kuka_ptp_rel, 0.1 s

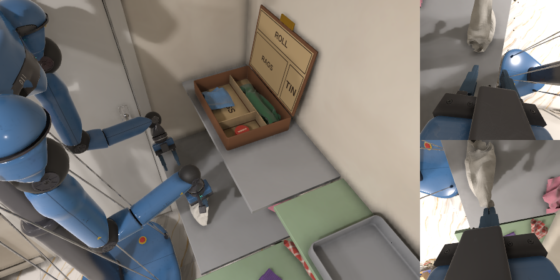R joints -17 -4 103 -3 -90 -79, 430 -121 169, 16 0 -99, 98 10 16, 2. L joints 13 -12 95 39 -88 -104, 366 138 134, 9 -62 -78, -100 -5 -7, 51. Torso joints 840. Base. Camera 303 -669 1196, 20 63 -75, 93 -36 -5

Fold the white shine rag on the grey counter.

R: PTP_REL {A1 -0.79, A2 -0.89, A3 3.64, A4 -0.33, A5 -1.76, A6 1.00}
R: GRIP(0.0)
L: PTP_REL {A1 0.03, A2 0.82, A3 -1.81, A4 2.30, A5 -0.57, A6 -0.61}
